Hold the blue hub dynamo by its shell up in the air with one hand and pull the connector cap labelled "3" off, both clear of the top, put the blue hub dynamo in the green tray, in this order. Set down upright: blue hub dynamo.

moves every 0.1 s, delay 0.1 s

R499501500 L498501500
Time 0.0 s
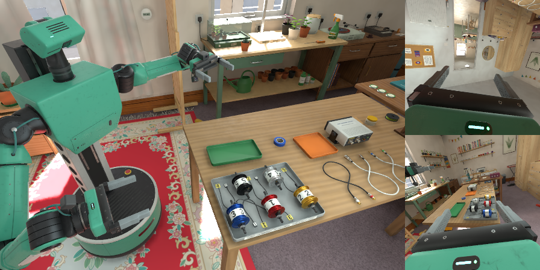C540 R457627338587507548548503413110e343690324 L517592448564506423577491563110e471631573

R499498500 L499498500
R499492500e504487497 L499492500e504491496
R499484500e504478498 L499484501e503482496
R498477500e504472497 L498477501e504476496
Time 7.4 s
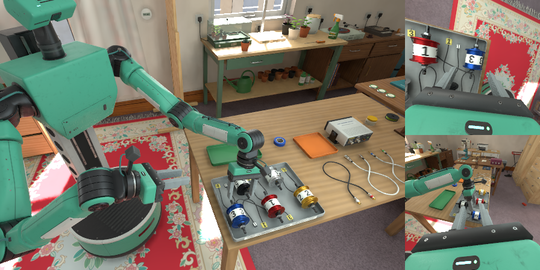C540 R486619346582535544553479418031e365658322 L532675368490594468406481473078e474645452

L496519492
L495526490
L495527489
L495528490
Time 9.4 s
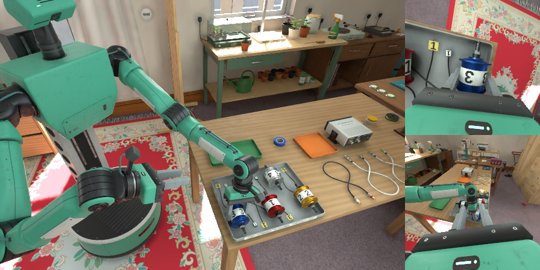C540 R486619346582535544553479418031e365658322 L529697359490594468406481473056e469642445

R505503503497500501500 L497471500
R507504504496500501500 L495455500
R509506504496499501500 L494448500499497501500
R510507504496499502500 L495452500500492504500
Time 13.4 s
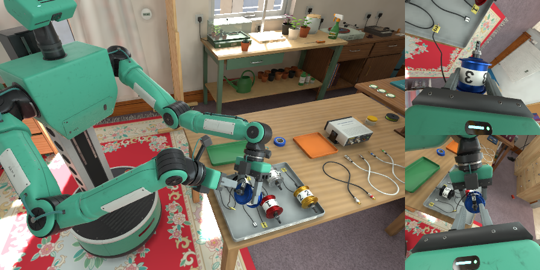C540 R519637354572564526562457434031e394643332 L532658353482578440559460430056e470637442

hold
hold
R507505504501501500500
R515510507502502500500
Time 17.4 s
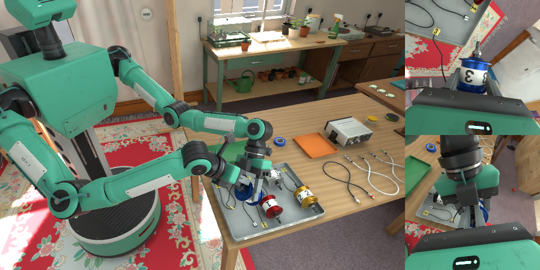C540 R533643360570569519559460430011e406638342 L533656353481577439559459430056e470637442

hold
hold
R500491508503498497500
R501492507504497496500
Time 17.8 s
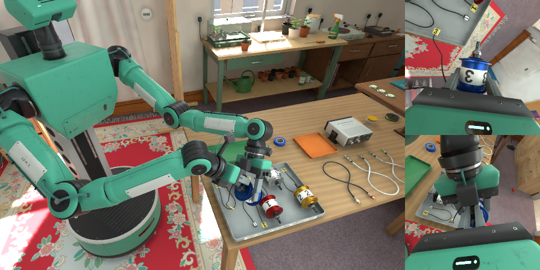C540 R533643360570569518559459430011e406638342 L533656353481577439559459430056e470637442

hold
R500492507 L497507498
hold
hold
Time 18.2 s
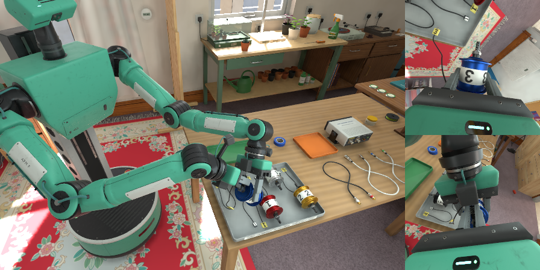C540 R533643360570568521559460430011e405639342 L533656353481577439559460430056e470636442

hold
hold
R501492507502499496500
R502492507503498494500
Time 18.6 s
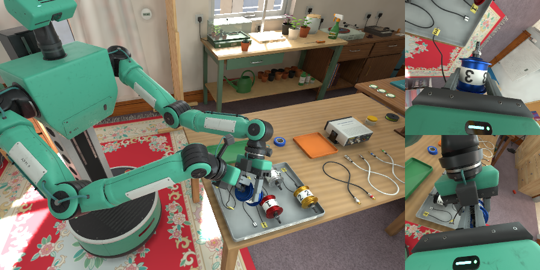C540 R533643360571568521559460430011e405639342 L533656353481577439559460430056e470636442

R502492507
hold
hold
hold
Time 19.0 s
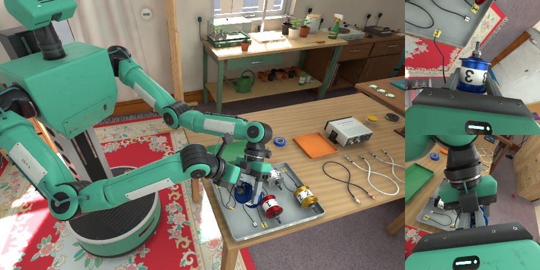C540 R534641362573564524558459430011e405640342 L532658353481577440559460430056e470637442

R499500501
R499500501
hold
hold
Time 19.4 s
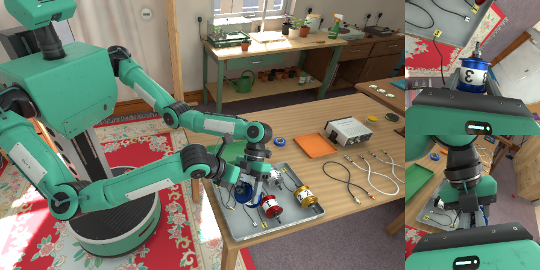C540 R534641362573564524558459430011e405640342 L532658353481577440559460430056e470637442

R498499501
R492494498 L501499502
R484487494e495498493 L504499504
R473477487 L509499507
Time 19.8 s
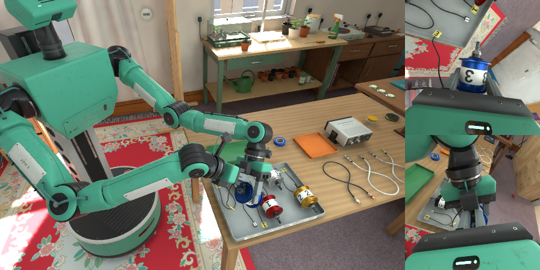C540 R532640361573564524558459430011e404640341 L533658353481577440559460430056e470636442

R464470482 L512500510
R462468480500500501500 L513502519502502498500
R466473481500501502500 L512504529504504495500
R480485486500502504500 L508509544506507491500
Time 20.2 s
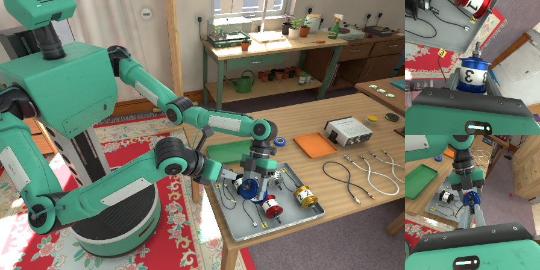C540 R518627353573564524558459430011e396639332 L538659358482579442557460428056e473633444

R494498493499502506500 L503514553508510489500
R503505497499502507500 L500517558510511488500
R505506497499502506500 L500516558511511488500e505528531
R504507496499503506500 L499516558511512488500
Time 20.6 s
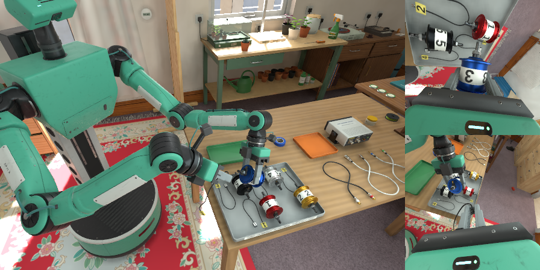C540 R516626350568570521559464428011e396635330 L540665380489588454540462417056e473647454

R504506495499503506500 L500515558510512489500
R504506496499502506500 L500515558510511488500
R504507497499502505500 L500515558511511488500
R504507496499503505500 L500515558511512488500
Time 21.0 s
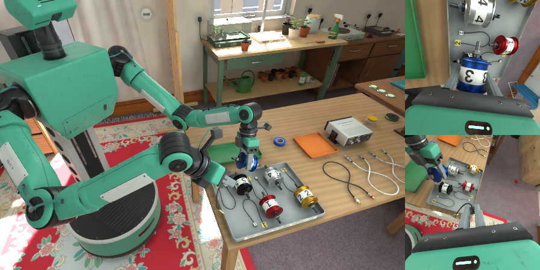C540 R519629348563576518560468427011e399632331 L541672404499595469520470407056e474661470

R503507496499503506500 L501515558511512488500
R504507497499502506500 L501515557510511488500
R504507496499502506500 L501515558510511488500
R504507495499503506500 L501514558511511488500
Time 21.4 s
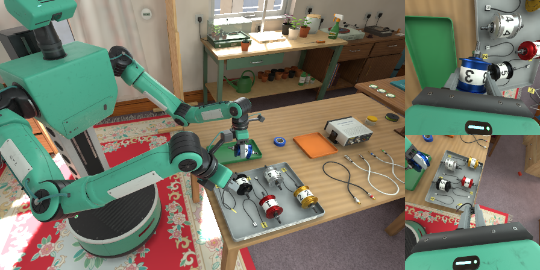C540 R521632346557581515560472425011e403628334 L541678429512598483499483402056e473670489

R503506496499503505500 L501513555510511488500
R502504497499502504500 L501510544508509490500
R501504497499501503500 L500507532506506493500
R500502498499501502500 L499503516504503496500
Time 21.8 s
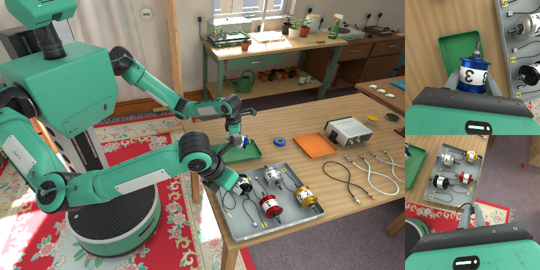C540 R523634345551585512559475423011e406624337 L542683450526596493483497401056e469675510

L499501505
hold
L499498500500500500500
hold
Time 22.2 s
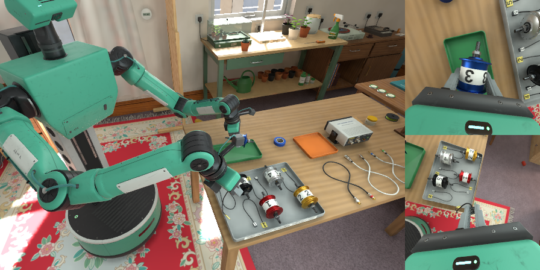C540 R523635345550586511559476423011e407623338 L542684452528596495482500402056e468675515

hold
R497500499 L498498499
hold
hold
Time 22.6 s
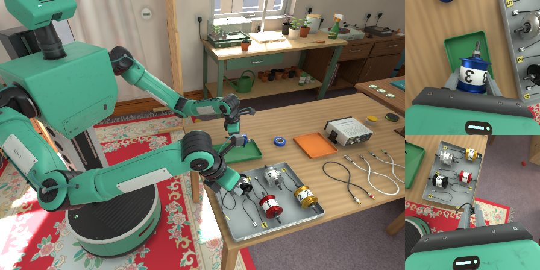C540 R523634345550586511559475423011e407623337 L542684452528596495482500402056e468675515

hold
hold
R497503509500502500500 L499506499500500498500
R496505520500505500500 L500514499499500496500
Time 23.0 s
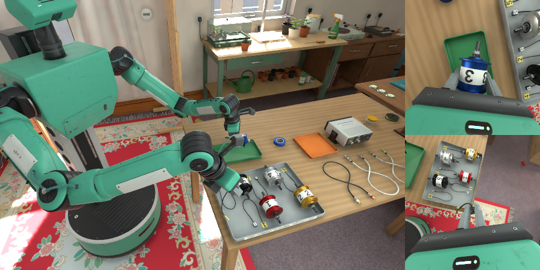C540 R523634345550586511559476423011e407623337 L542684452528596495482500402056e468675515

R496508534500508500500 L499520500499500496500
R496510543501510500500e507511513 L499521501499500496500
R496512547501511500500e509511516 L499518501
R496512547500512500500e510509518 L499514500
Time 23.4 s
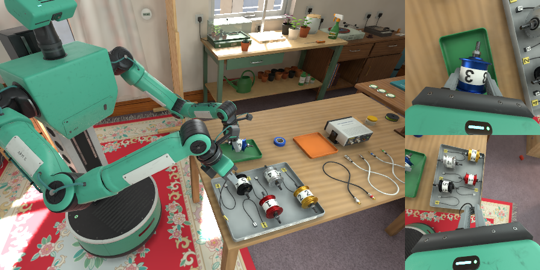C540 R522638360551586505548476416011e408628340 L542693452533594494481500402056e464679517

R497516544500512500500e511509520 L499509500500500499500
R499522539500511500500 L499507500
R505533519500509500500 L499504500
R510541499500506500500 L499502499
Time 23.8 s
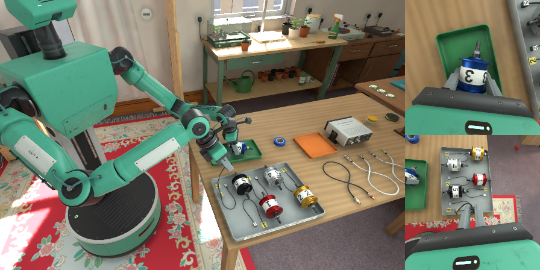C540 R522646377551586496534475409011e411634347 L543697452534594494482500402056e462680518

R512545484501503500500 L498501499
R513543479500502500500
R513542477500502500500
R513542477500502499500
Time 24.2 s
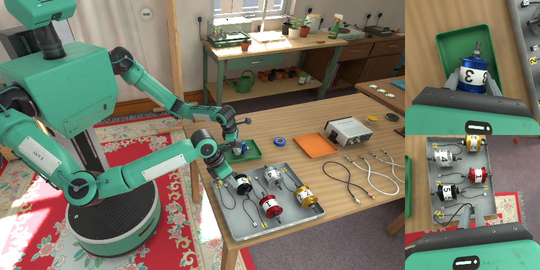C540 R528665371550586493529476407011e411640351 L543697452534594494482500402056e462680518

R513542477 L499501500
R514543477500501499500
R514542477500502499500
R513541477499502499500
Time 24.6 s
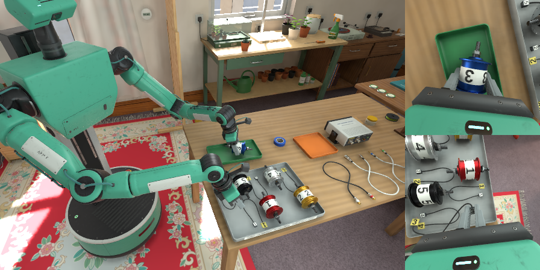C540 R534683361550586493527477407011e412642355 L543697452534594494482500402056e462680518

R511535480499502500500
R509527485
R506517490
R503511493
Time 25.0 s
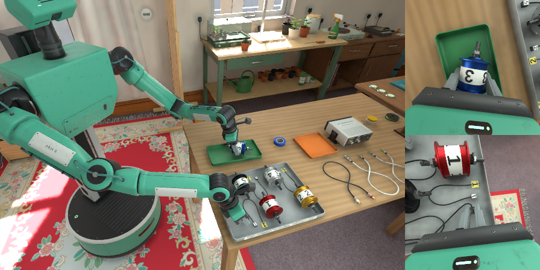C540 R539696354550586491525476406011e418640364 L543697452534594494482500402056e462680518

R501505496500501499500
hold
hold
hold
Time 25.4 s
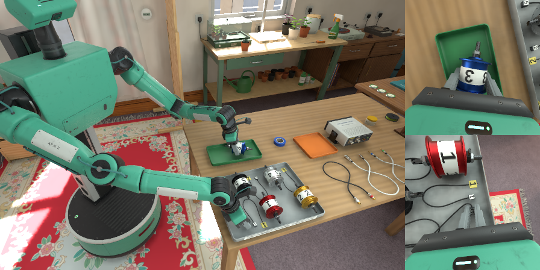C540 R540698353550586491524476406011e420638368 L543697452534594494482500402056e462680518

hold
hold
hold
hold
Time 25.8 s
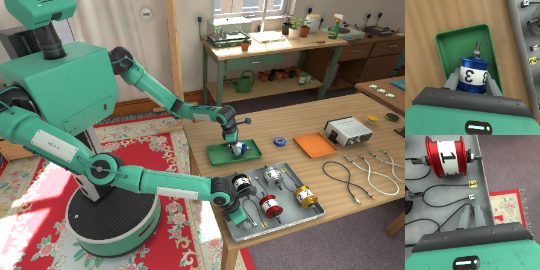C540 R540698353550586491524476406011e420638368 L543697452534594494482500402056e462680518

hold
hold
hold
hold
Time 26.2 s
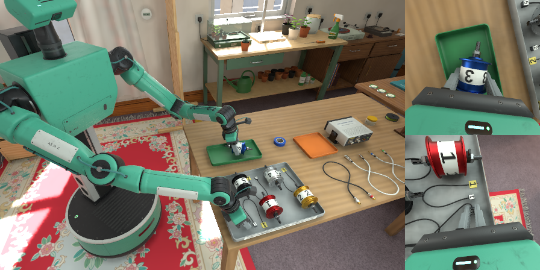C540 R540698353550586491524476406011e420638368 L543697452534594494482500402056e462680518

hold
hold
hold
hold
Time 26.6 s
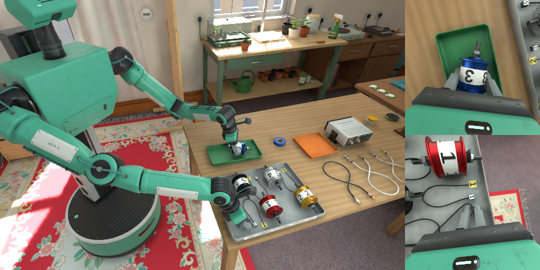C540 R540698353550586491524476406011e420638368 L543697452534594494482500402056e462680518

hold
L499499500
hold
hold
hold
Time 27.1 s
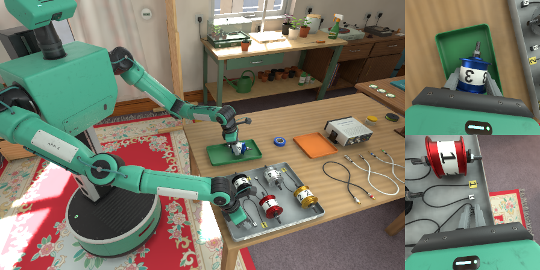C540 R540698353550586491524476406011e420638368 L543697452534594494481500402056e462680518

hold
hold
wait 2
R498500500500500500536 L499500500500500500522
hold
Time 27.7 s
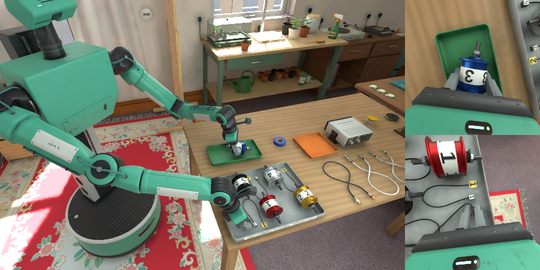C540 R540698353550586491524476406013e420638368 L543697452534594494481500402056e462680518

hold
R498503502
hold
R498498501 L497495500
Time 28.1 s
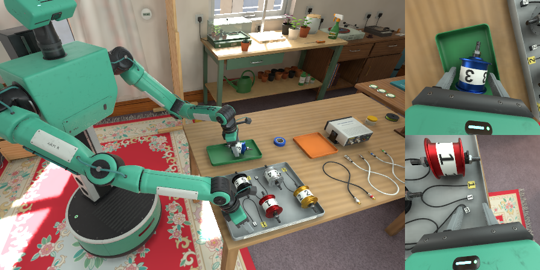C540 R540697352550586491524476406047e420638368 L543697452534594493481500402078e462680518

R498491501 L494488500
R498476500 L490473501
R499462500 L486458502
R498455499 L486449503
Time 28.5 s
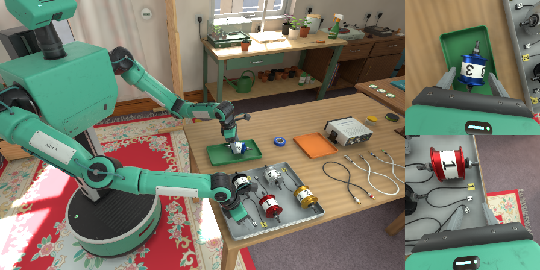C540 R540691353550586491524476406047e419638365 L540689453534594493481500402078e463680518

R498456500 L488448502
R499462499 L491455501e522480494
R499472500 L493466501e522477501
R499483500 L496480501e517482503
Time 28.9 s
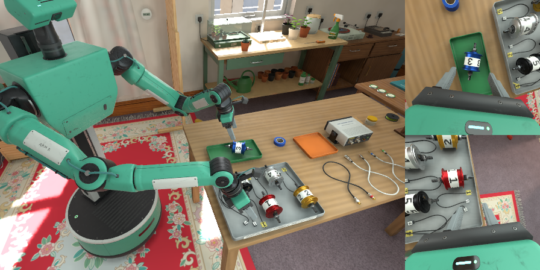C540 R540674352550586491524476406047e418633359 L536669453534594493481500402078e469674517

hold
R498500500
hold
L498500500
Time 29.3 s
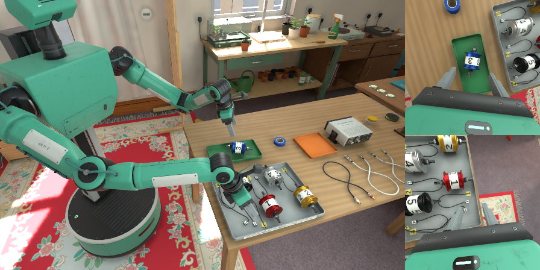C540 R540671353550586491524476406047e418631358 L535666454534594493481500402078e472670519

hold
hold
hold
hold
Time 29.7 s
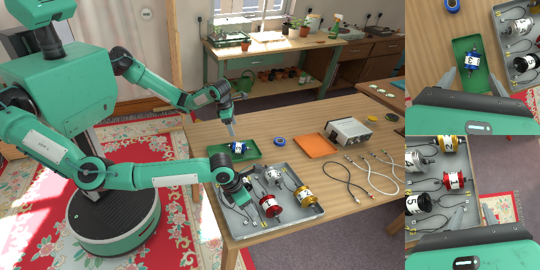C540 R540671353550586491524476406047e418631358 L535666454533594493481500402078e472671519

hold
hold
hold
hold
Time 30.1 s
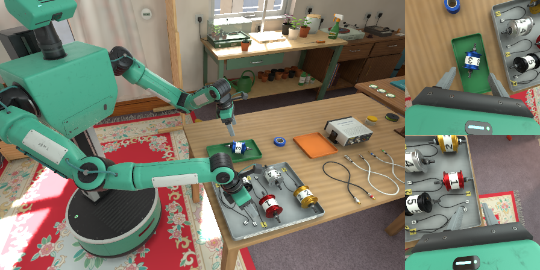C540 R540671353550586491524476406047e418631358 L535666454533594493481500402078e472671519

done
